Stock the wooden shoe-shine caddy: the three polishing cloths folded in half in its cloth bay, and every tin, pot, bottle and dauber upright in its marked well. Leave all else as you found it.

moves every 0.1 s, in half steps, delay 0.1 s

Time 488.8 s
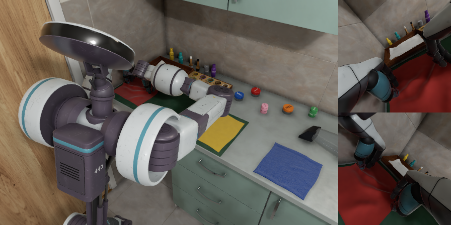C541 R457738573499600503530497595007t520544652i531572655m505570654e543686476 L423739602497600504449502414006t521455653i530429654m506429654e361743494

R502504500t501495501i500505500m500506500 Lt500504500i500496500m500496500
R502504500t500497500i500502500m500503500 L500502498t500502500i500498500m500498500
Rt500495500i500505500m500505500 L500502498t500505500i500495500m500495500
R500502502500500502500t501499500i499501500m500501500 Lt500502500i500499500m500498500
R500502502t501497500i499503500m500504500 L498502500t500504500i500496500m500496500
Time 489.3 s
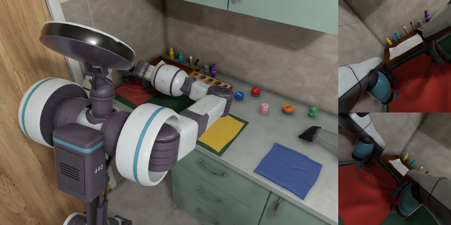C541 R457738574499600503530497595019t521538653i530578655m505577654e543686476 L423739602497600504449502414016t521460653i530424654m506424654e361743494

R502502502t501499500m500502500 L500502500t500502500i500498500m500498500
R500502502t500495500i500505500m500505500 L500502500t500505500i500495500m500495500
R500502502t500499500i500501500m501501500 L500502500t500502500i500498500m500498500
R500502500t500496500i500504500m501504500 L500504500498500500500t500504500i500496500m500496500
R502502500t500499500i500501500m500501500 Lt501502500i500498500m500499500
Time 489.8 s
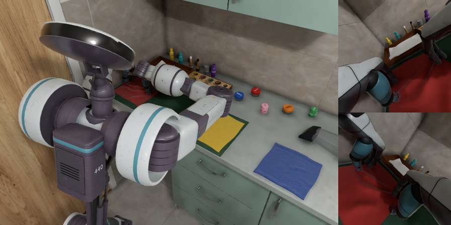C541 R457739574499600503530498595026t521535653i530581655m505581654e542686476 L423740602497600504449502414025t521464653i530419654m506419654e361743494

R502502502498500500500t500495500i500505500m500505500 Lt501505500i500495500m500495500
R500502502t500498500i500501500m500501500 L500502500t500502500i500499500m500498500
R500502502t500495500i500504500m500504500 Lt500504500i500496500m500496500
Rt500499500i500501500m500501500 Lt500502500i500499500m500499500
R502502500t500496500i500504500m500505500 L500502500t500505500i500495500m500495500
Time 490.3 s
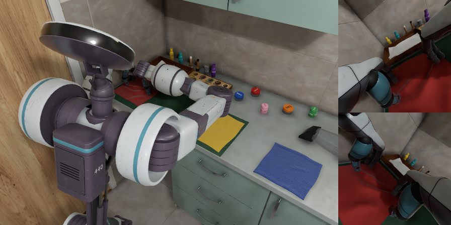C541 R457740575499600502530498595033t521531653i530585655m506585654e542686476 L423741602497600503449501414033t521468653i530416654m506415654e361743494

R502502500t500499500i500501500m500501500 Lt500502500i500499500m500499500
R502504502t500495500i500504500m500504500 L500504500t500504500i500496500m500496500
Rt500493500i500507500m500506500 Lt500507500i500494500m500494500
R500504502t500490500i500510500m500510500 L500506500t500510500i500490500m500490500
R500508500t500489500i500511500m500511500 L500508500t500511500i500489500m500489500
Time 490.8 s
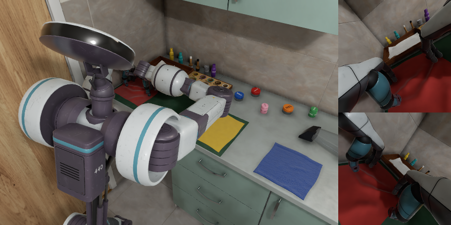C541 R458740575499600502530498595044t521526653i530590655m506590654e542686476 L423741602497600503449501414044t521474653i530410654m506410654e361743493

R500512500t500491500i500508500m500509500 L500510500t500509500i500491500m500491500
R500510500i500505500 L500510500
R500510500 L500510500
R500510500 L500510500
R500510498 L500510500
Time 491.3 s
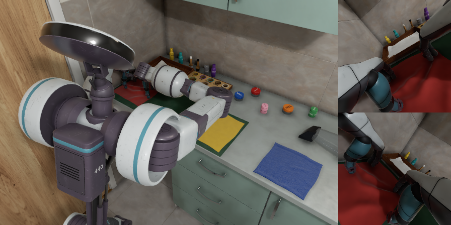C541 R458743575499600502530498595067t521514653i530602655m506602654e542687476 L423744602497600503449501414068t521486653i530398654m506398654e361744492

R500510498 L500510500
R500512500 L500512500
R500510500 L500510500
R500508500t501500500 L500508500
L500508500
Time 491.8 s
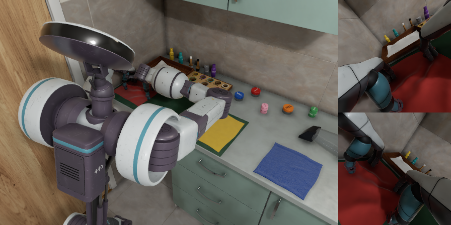C541 R458745575499600502530498595068t521514653i530602655m506602654e542688476 L423746602497600503449501414068t521486653i530398654m506398654e361745492

hold
hold
R498502502t501500501m500500501 Lt501501500
R497496504 Li499500500
R495494507 Lt502501501
R492496511 Lt502501501
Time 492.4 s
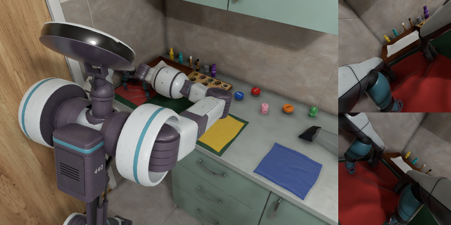C541 R457744575499600502530498595068t521514654i530602655m506602655e541688476 L423746602497600503449501414068t520486653i530398654m506398654e361745492

R494502509 Li500500501
R497508506
R500510502
R500510500 Lt502502500
Rt500500499m500500499 Li500500499
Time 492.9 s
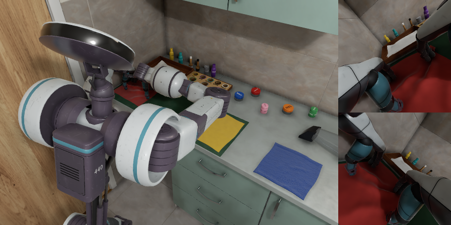C541 R456745577499600502530498595068t522514654i530602655m506602655e540688477 L423746602497600503449501414068t521486653i530398655m506398654e361744492

hold
hold
hold
Rt500502501i500498500m500499501 Lt501499500i500502500m500501500
Rt500506501i500495500m500496501 Lt501496500i500505500m500505500
Lt500495500
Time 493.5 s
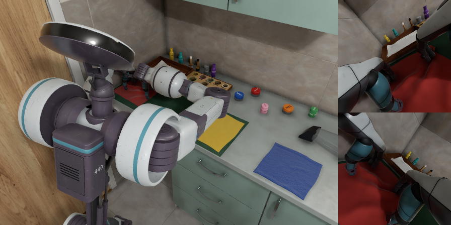C541 R456745576499600502530498595068t521514653i530601655m506603654e540688477 L423746602497600503449501414067t521485653i530399654m506398654e361744492

Rt500505500i500495500m500495500 Li500505500m500505500
Ri500495500m500495500 Lt501495500i500505500m500505500
Ri500495500m500495500
Rt500500499i500495500m500499500 Lt501495500i500504500m500504500
Ri500495500 Lt501500500i500504500m500504500
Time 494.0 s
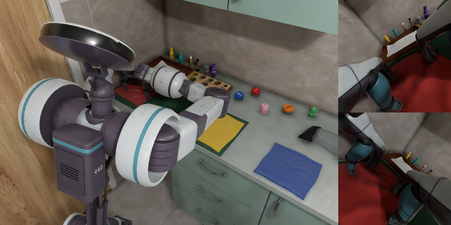C541 R456745576499600502530498595062t521515653i530593655m506600655e540688477 L423746601497600503449501414058t521484653i530406654m506406654e361745492

Ri500495500 Li500504500m500504500
Rt500501500i500494500 Li500504500m500504500
Ri500494500 Li500504500m500504500
Ri500494500 Li500505500m500504500
Ri500494500 Lm500504500
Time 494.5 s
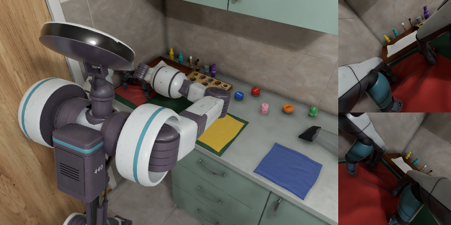C541 R456745577499600503530498595058t521514653i530585655m506600654e540688477 L423746602497600503449501414054t521485653i529409655m506413654e361745492

Ri500494500 Li500505500m500504500
Ri500492499 L500510500i500505500m500504500
Rt501516499i500489497m500495499 Li500506500m500504500
Rt502530496i500481494m500490498 Li500501499m500504500
Rt503542491i499476491m500486497 Li500501499m500504500
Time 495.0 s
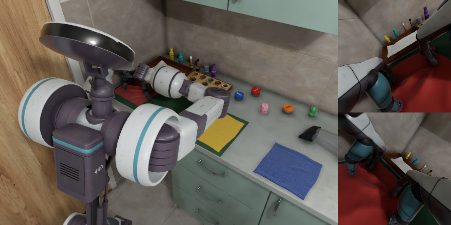C541 R456745576499600502530498595042t522522653i530573653m506595654e540688477 L423746602498600504449502414050t521486653i529411655m506419654e361745491

Rt503536491i499481493m500487498 Lm500504500
Rt502522493i500485495m500488498 Lm500504500
Rt501513496i500487496m500490499 Lt501499500i500499500m500504500
Rt502515495i500485495m500491499 Lm500504500
Rt502517494i499483494m500493499 Lm500504500
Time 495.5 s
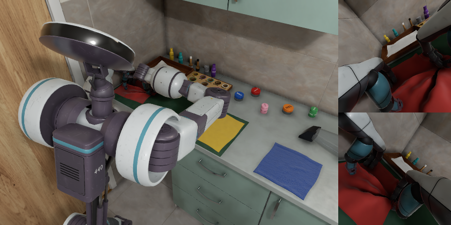C541 R456745576499600502530498595001t522549648i529561650m506579651e540688477 L423746601497600503449501414047t520485653i529412654m506424654e361745492

Rt503519493i499481493m501493499 Lm500504500
Rt503521492i497480492m501493499 Lm500504500
Rt504522491i499478491m500494499 Lm500504500
Rt505524490i499477490m500494499 Li500499500m500505500
Rt505525490m500495500 Lm500505500
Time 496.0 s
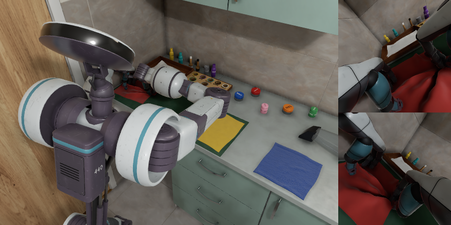C541 R456745576499600503530498595000t520549649i530559653m506570650e540688477 L423746601497600503449501414044t521485653i529412654m506430654e361745492

Rt505526489i499478489m500496500 Lm500505500
Rt506527489i499478489m500497500 Li500498500m500505500
Rt506528489m500497500 Lm500505500
Rt506528488 Lt501489500i500503500m500501499
Rm500497499 Lt502474497i500513498m501504497
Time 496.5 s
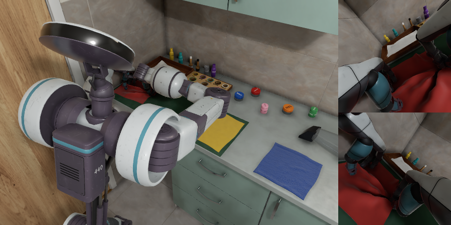C541 R456745576499600502530498595000t519549650i530558654m506565650e540688477 L423746601497600503449501414040t521484653i529411654m506438654e361745492

Rt506529487m500497499 Lt504460492i500522495m501508495
Lt504457489i500522494m501511495
Lt503471491i500517495m501510496
Lt502480493i500512496
Lt501480493i500511497
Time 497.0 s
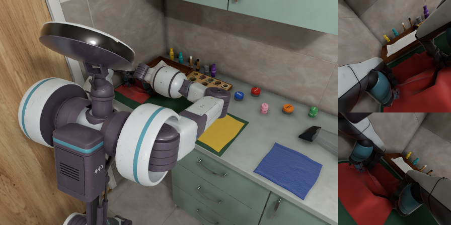C541 R456745576499600502530498595000t518550650i530559654m506563650e540688477 L423746602497600503449501414000t525455649i530432650m510441653e361745491

Rm500498499 Lt500479492i499511496
Lt500478492i499512496
Lt500477491i499513495
hold
Lt500476490i499514494
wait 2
R502502502 L502502502i499514494
R502498502e498504500 L502496502
R502492500 L502490500
R500486500 L500484500
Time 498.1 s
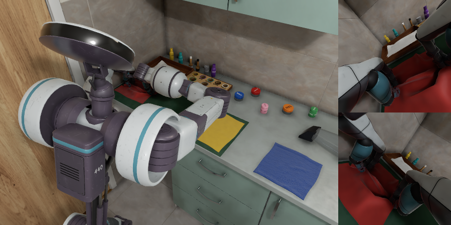C541 R456745577499600502530498595000t517552650i530559654m506563650e540689477 L423746602497600503449502414000t526454650i530432652m510441654e361745492

R500480500 L498480500
R498480500 L498480500
R498482500t508527488 L500482500
R500482500 L500482500
R502482500 L500482500
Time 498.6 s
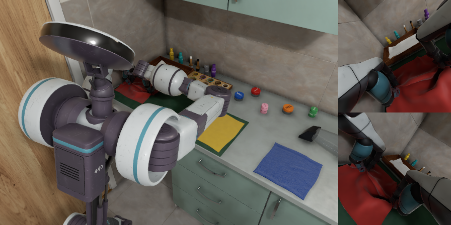C541 R456739577499600502530498595000t518552650i530559654m506564650e540686478 L423740602498600503449502414000t526454650i531432652m510441654e361743494

R500480500m501497499 L500482500
R498482500i499481489 L500482500
R498484500t507524489i499484490m500498499 L500484498
R500486500t506517492i500488493m499500500 L500486500
R500490500t504510496i500492496m499502501 L500490500
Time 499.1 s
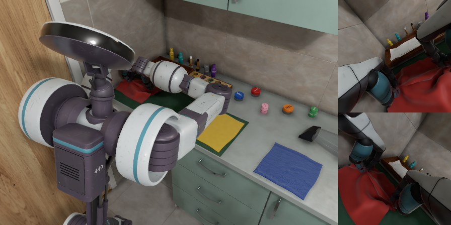C541 R456735577499600502530498595000t518553650i530560654m506564651e541684478 L423736602497600503449502414000t526454650i531432652m510441654e361742496

R502496500t503502499i500497499m500504502
Rt501494502i498502501m500505503 L500500500
Rt501490503i500505502m500504503
R500500500t501494503i500505502m500498502
R500498500t501496502 L500498500
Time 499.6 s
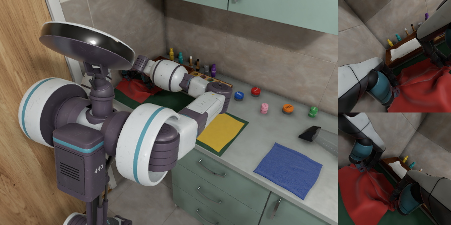C541 R456733577499600502530498595000t519549651i531563654m506570654e541683478 L423734602498600503449502414000t526454650i531432652m510441654e361741497

R500488500t500500501i499501500m500495500 L502488500
R502476498502500500500t501502500i499499499 L502476498502500498500
R504464499504500499500t501503500 L502464498504500499500
R506456499504500499500t501503500e506486501 L504458499504500499500
R506452501504500499500t501503500i500499500 L508452502504500499500
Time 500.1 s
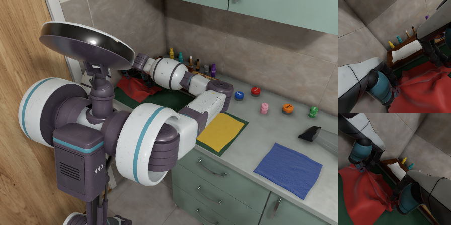C541 R457727577499600504530496595000t520548653i531565655m506565655e542680478 L424728602498600505449504414000t526454650i531432652m510441654e361739499

R506468501 L508466502
Rt501503499i499496499m500498499 L504486501502500500500
Rt503517494i498487495m501493497
R500500500t505529487i498479490m501489494
Rt504525490i499482492m501492496
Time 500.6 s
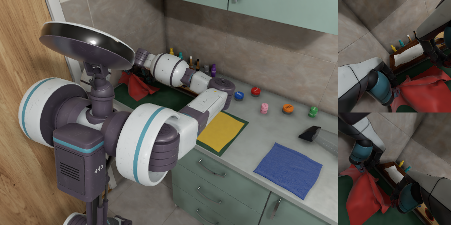C541 R458722577500600506530495595000t520551652i530563655m506562653e543678479 L425723602499600507449506414000t526454650i531432652m510441654e362738501

R500502500t503516493i500487494m500496498
Rt502508496i499493497m500499499
Rt500501499i497499499m500501500
Rt500497500i499501500m500502501
Ri500501500m500502501
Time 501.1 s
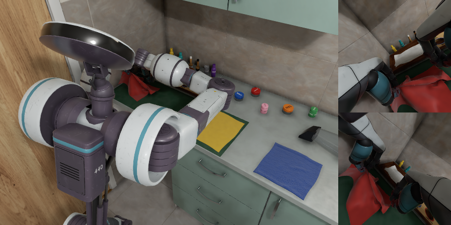C541 R458722577500600506530495595000t520551651i531564654m506562653e543678479 L425722602499600508449506414000t526454650i531432652m510441654e362738501

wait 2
Rt501503499i500498499m500499499
Rt502516494i499489495m501494497
Rt504529487i498480491m501490495
Rt503522491i498485494m501493497
Rt503514494i501490496m500496498
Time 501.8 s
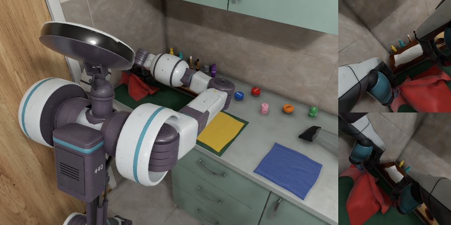C541 R458722577500600506530495595000t519553650i530563653m506562653e543678479 L425722602499600507449506414000t526454650i531432652m510441654e362738501

Rt503507497i504494498m500499499
Rt501499500i501500500m499501501
Rt500495501i499503501m499502501
hold
hold
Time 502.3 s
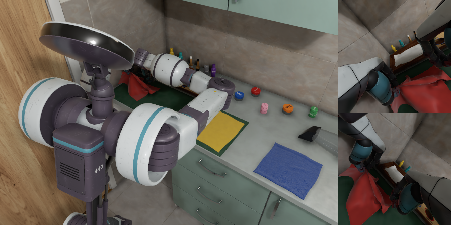C541 R458722577500600506530495595000t520551651i532564654m505563654e543678479 L425722602499600507449506414000t526454650i531432652m510441654e362738501

Rt501503499i499497499m500499499
Rt503518494i499488495m501494497
Rt505530487i498479490m501490495
Rt504529487m501491495
Rt503520491i499485493m501494497
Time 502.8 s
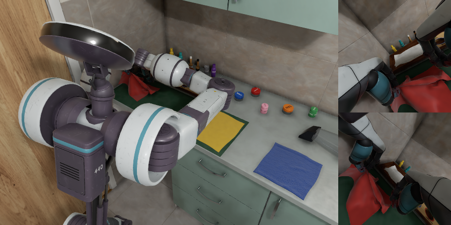C541 R458722577500600506530495595000t520553650i531563654m505561653e543678479 L425722602499600507449506414000t526454650i531432652m510441654e362738501

Rt504512495i504490496m501497499
Rt503505497i504495498m501499500
Rt501497500i500501500m500502501
Rt500494501i500503501m500503501
hold
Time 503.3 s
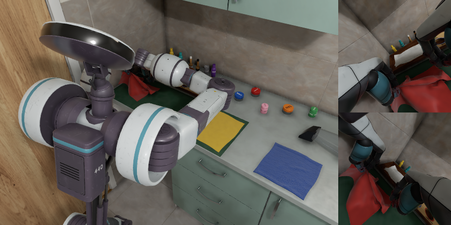C541 R458722577500600506530495595000t520553650i532563654m505562654e543678479 L425722602499600507449506414000t526454650i531432652m510441654e362738501

Rt500496501i500502501
Rt501506499i499496499m500498499
Rt503520493i498486494m501493496
Rt505532486i498478489m501489494
Rt504526488i498482490m501491495
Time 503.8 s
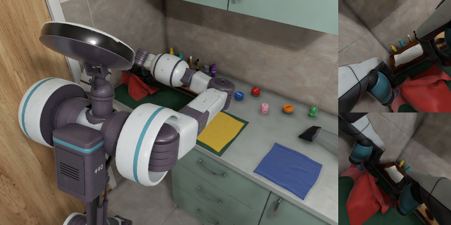C541 R458722577500600506530495595000t520554650i532563654m506562653e543678479 L425722602499600507449506414000t526454650i531432652m510441654e362738501

Rt504517492i500487494m500494497
Rt505510496i506490497m500497499
Rt504502499i506495499m500499500
Rt501494501i501501501m500502501
Rt500492501i499504501m500502501
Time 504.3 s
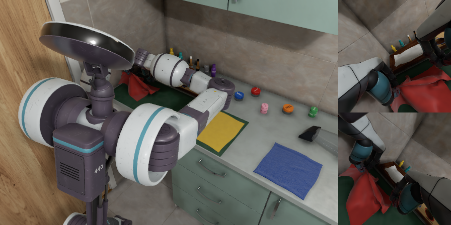C541 R458722577500600506530495595000t519555649i533563654m504563654e543678479 L425722602499600507449506414000t526454650i531432652m510441654e362738501

Rt500494501i500503501
hold
Rt502513496i499491496m501496498
Rt504527489i498481491m502491495
Rt505532486i498478489m502489494
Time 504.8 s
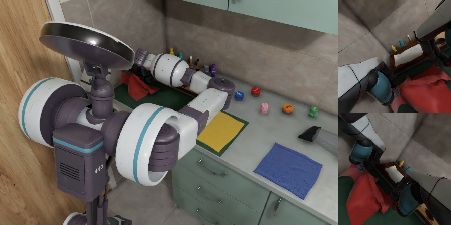C541 R458722577500600506530495595000t520552649i532563654m505563654e543678479 L425722602499600507449506414000t526454650i531432652m510441654e362738501

Rt504524490i496484493m501492496
Rt503513494i497491496m500494497
Rt503505498i500494498m500496499
Rt500497501i497503502m500499500
Rt500490503i498507503m501501501
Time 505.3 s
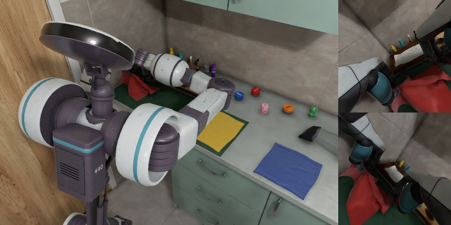C541 R458722577500600506530495595000t519559647i533559653m504563654e543678479 L425722602499600507449506414000t526454650i531432652m510441654e362738501

Rt500489503i500506502m500502501
Rt500489503
Ri501504502
Rt501504499i499496499m500498499
Rt503520492i498485493m501493496
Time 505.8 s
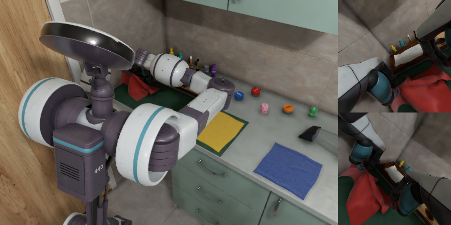C541 R458722577500600506530495595000t518548650i533567656m504565655e543678479 L425722602499600507449506414000t526454650i531432652m510441654e362738501

Rt505532486i497477488m502489494
Rt504525489i497483491m502492495
Rt504515493i499489495m501495497
Rt506508497i506492497m501496498
Rt504501500i506497500m500498500
